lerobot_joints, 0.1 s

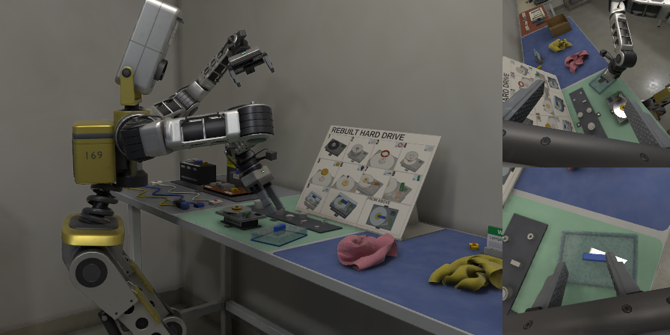R joints 102 30 -111 122 -116 93 129, 428 -148 885, 46 -32 -83, -58 -81 -1, 52. L joints 103 47 -52 77 -50 93 -60, 450 171 1259, 9 -84 -53, -91 15 -39, 110. Torso joints 344. Base. Camera -43 -1687 1259, 25 96 -16, 97 -25 0
{"right_j1.pos": 102.1, "right_j2.pos": 30.1, "right_j3.pos": -110.9, "right_j4.pos": 122.1, "right_j5.pos": -116.0, "right_j6.pos": 92.7, "right_j7.pos": 129.5, "right_grip.pos": 48, "left_j1.pos": 102.8, "left_j2.pos": 47.3, "left_j3.pos": -52.3, "left_j4.pos": 76.5, "left_j5.pos": -49.5, "left_j6.pos": 92.5, "left_j7.pos": -59.9, "left_grip.pos": 100, "t1.pos": 343.7, "forward.pos": 0.0, "left.pos": 0.0, "turn_left.pos": 0.0}

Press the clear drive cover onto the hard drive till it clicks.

{"right_j1.pos": 101.2, "right_j2.pos": 29.5, "right_j3.pos": -109.8, "right_j4.pos": 118.2, "right_j5.pos": -112.7, "right_j6.pos": 95.8, "right_j7.pos": 134.1, "right_grip.pos": 48, "left_j1.pos": 102.7, "left_j2.pos": 47.3, "left_j3.pos": -52.3, "left_j4.pos": 76.6, "left_j5.pos": -49.5, "left_j6.pos": 92.5, "left_j7.pos": -59.8, "left_grip.pos": 100, "t1.pos": 343.8, "forward.pos": -0.1, "left.pos": 0.0, "turn_left.pos": 0.0}
